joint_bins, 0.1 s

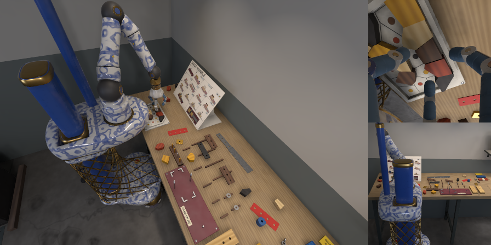R joints -66 36 -46 143 69 27 16, 315 107 74, 0 0 -100, 53 -85 0, 60, tips 0 -38 147, 33 19 147, -32 19 147. Torso joints 589. Base. Camera 79 -732 842, 32 60 -74, 90 -43 4

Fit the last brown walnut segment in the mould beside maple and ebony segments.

128 128 128 128 128 128 128 108 128 128 128 128 128 128 128 128 128 128 118 125 128
